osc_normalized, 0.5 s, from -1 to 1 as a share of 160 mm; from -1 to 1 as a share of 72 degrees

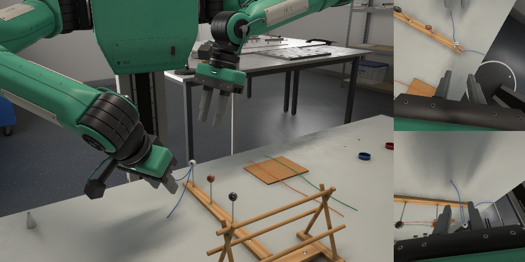R 635 -88 71, -37 45 -82, -77 -64 0, 32. L 519 54 151, 8 -29 -95, -87 -48 7, 31. Camera 1224 -208 414, -89 29 -36, 32 95 -3

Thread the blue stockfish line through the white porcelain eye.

[0.037, -0.047, 0.225, 0.001, -0.002, -0.002, 0.42, 0.000, 0.000, 0.000, 0.000, 0.000, 0.000, 0.43]
